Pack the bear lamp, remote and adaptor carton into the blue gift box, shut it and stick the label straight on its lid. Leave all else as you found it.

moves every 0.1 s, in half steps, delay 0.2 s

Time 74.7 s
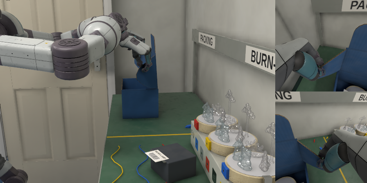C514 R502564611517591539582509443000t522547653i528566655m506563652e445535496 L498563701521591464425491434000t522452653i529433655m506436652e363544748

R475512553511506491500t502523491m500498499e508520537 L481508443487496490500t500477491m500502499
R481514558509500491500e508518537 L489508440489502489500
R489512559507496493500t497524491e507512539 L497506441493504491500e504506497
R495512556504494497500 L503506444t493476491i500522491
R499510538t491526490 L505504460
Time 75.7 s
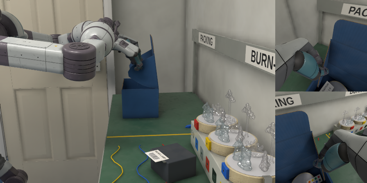C514 R495565628530585544575507435003t532543654i526572657m506561651e447539510 L493565683535585460433492426002t532454654i527424657m506438651e363546747

R474530517506498485500 L486530498498518484500t486478491i504529490
R464540516504498480500t483526489i503474490 L478538501499516478500
R462542512502496480500e495526495 L474540501497514475500t484478491i503528490
R467544506502494480500t495527490i505475491e493524489 L472540497495514475500t483477490i499526490
R472546501502492480500e492526483 L472540497497514477500
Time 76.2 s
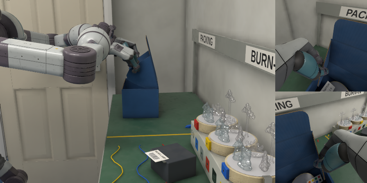C514 R490570628542580543573498431003t530543654i524573657m506561651e447543511 L490570685543580459430502429002t531454654i531425657m506438651e350544751

R472548497502490480500e490528481 L474542497497512477500
R476550497503490478500e490528481 L476544499497510477500
R480550500503492478500e490528485 L480548500498510480500
R482552500501492478500e491528489 L480548498498510480500
R484552502500492480500 L482548496498510480500
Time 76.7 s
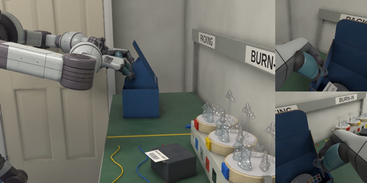C514 R484580626558570543571484431002t533544654i529573657m506561651e445550509 L485580687559569458430516430002t528455654i529426657m506438651e338538754

R486550502500492482500e487540490 L484546496500510482500
R492532503501492488500e487530488 L491528495501510488500
Re493514489
L499506492500508502500
hold
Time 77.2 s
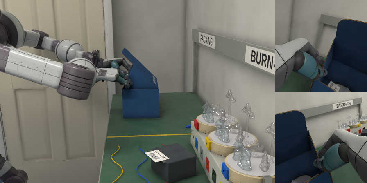C514 R481588625568559543567472431002t532544654i530573657m506561651e443557509 L482588688568559457433528431002t526455654i529426657m506438651e334539754

hold
Rt495520493i499480493e495510489 Lt495483494i500519494
Rt498507498i500493498e491520489 L499504490t496494498i500507498
R499508506t500499500i500501500e489524489 L499502492t499500500i500499500
R498506502m500501500e490520487 L498498496t499500500m500499500
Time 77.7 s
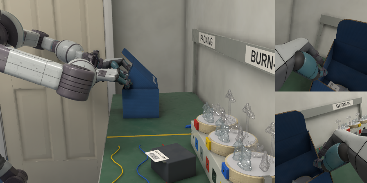C514 R481588625568559543567473431002t532544654i530573657m506561651e442559509 L482588688568559457433527431003t527455654i529426657m506438651e334539754

R485494492t499499500e494510483 L487488507t498500500m500498500
R472478481498496504500i500500499m500501500e497494475 L474474517t498500499i500500499
R473458475495490509500t499497500i500501499m500503500e500474464 L461450521506504501500t498503499i500499499m500497500
R481448474492486517500t496494499i500505498m500508501e502456452 L456428517512504497500t497506499i500495498m500492501
R501456476487482525500t493492499i500507498m500513502 L468414494521508496500t496508499m500487502
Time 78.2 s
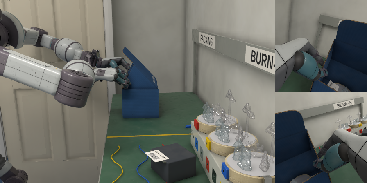C514 R477584622564562546572474435007t532542654i530575657m506564651e441559504 L477582690566560456431528434008t527458654i529423656m506436651e330527756

R520462486485478526500t492491500i500507499m500515503 L487404472529510495500t496509500i500494499m500485503
R529474493484476528500t494491500i500507499m500515502 L497408455533510496500t497509500i500494499m500486502
R533474494484476528500t496490500i500508500m500513501 L503410446535508494500t498510500i501493500m500487501
R535474492487474527500t498490500i500509500m500512501e499448460 L503414440533508494500t499510500i501491500m500488500
R537476490487472523500t499489500i500510500m500511500e497450459 L501420440529508495500t500509500i500492500m500490500
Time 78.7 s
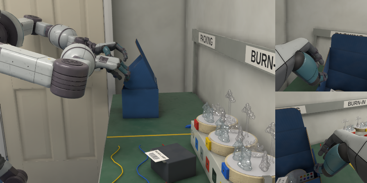C514 R479576619541579546586484451034t523530654i530585655m506583654e441547493 L473561685566567466428544446034t522469653i529414655m506417654e327517756

R542480489490468519500t499491500i500509500m500509500e493460461 L503430444527508495500t500505500
R544484485492466515500t499495500i500505500e487468456 L506438448525508495500
R549490482495464511500t500499500e483476454 L513438443527508495500
R551492482497462508500e483482456 L522432438529508493500
R551498480500462504500e483490460 L534432432533508494500e623584463
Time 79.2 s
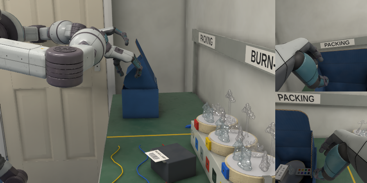C514 R489571616511589544598497481060t521517654i530598655m506598654e439537482 L474540669567572480427559467054t521479653i530405655m506405654e340537754

R551502480502462500500e482496462 L545436431533508494500
R553508478502462496500 L556444434533510494500
R555520478505462495500 L563458443531508494500
R561532479505464489500 L560468457525506495500
R563548481506466485500 L548482470519506496500
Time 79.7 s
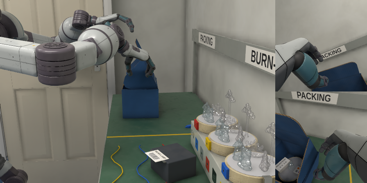C514 R500572611496589545599498513060t522518654i530598655m506598654e436535474 L485525654569572494428568490054t521479653i530405655m506405654e373553742

R565562482506470481500e489534491 L526492485
R562570483507474477500e491538495 L508496497
R552568486507480477500e490540499
R538558488506486481500e492536501
R521536492
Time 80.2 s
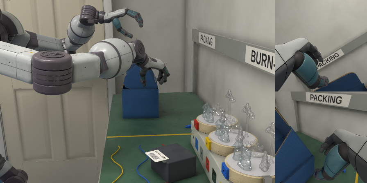C514 R516585607496588548590482540060t522518654i530598655m506598654e433544472 L493522649570571500429570500054t521479653i530405655m506405654e382554737

hold
R502502500500500498500
hold
R500502500
hold
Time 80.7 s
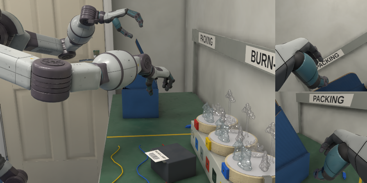C514 R520591606500587550587475544060t522518654i530598655m506598654e432546472 L493522649570571500429570500054t521479653i530405655m506405654e382554737

hold
hold
R500502500
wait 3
R498510516 L492514499t500495500i500504500m500503500
R496522530500502500500 L486530498500502500500t500493500i500505500m500505500
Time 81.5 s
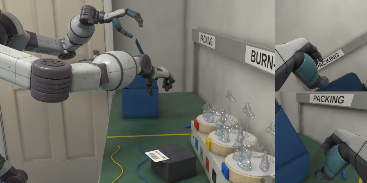C514 R520591606500587550587475543060t522518654i530598655m506598654e432547472 L493522649570571500429570500054t521479653i530405655m506405654e382554737

R495530540 L484544498500504500500i500505500e468508514
R497530540500502500500 L490550501t500496500i500505500m500505500e468510514
R497530540500502500500 L502550500500502500500t500496500i500505500m500505500e479516506
R495530538 L514548498i500505500m500505500e488520501
R490526533500502500500 L520542498t500496500i500505500m500505500
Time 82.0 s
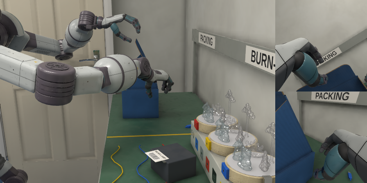C514 R520597614500587550587475542060t522518654i530598655m506598654e435552480 L491531648570571499429570501040t522472653i529412655m506411654e375557739

R487520527 L518536500t500496500i500505500m500505500
R482510516 L508524499501500494500t500496500i500505500m500505500
R481502508 L500508500499500488500t500496500i500505500m500505500
R486500500 L496502500500500486500t500496500i500506500m500505500
L498502500500500486500t499495500i500506500m500505500
